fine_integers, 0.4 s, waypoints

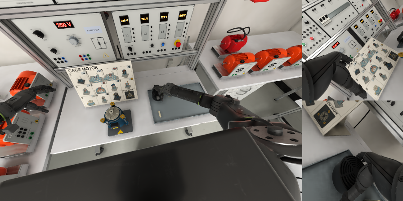R 549 -160 34, 0 0 -100, 95 31 0, 81, tips 13 -28 93, 18 106 94, 3 107 94, -10 107 91, -25 101 75. L 430 382 337, 38 -18 -91, -82 38 -42, 81, tips 13 10 103, 18 -89 104, 3 -90 105, -11 -90 102, -24 -88 86. Base. Camera 118 -13 722, 49 -10 -87, -20 -98 0
54937,-15957,3418,-18420,-25419,7,8060,1267,-2777,9267,1752,10614,9358,340,10711,9422,-1050,10686,9081,-2469,10090,7495,42956,38159,33727,-15416,24118,-5301,8060,1267,1034,10331,1775,-8902,10426,332,-8950,10525,-1055,-9013,10209,-2363,-8788,8574,0,0,0

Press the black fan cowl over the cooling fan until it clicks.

54917,-15990,3114,-18444,-25443,-35,8060,1267,-2477,9467,1752,10114,9658,340,10411,9622,-1050,10486,9281,-2369,9790,7795,42951,38158,33720,-15419,24120,-5312,8060,1264,1029,10332,1776,-8898,10427,332,-8947,10526,-1057,-9014,10208,-2364,-8786,8575,2,-5,-2
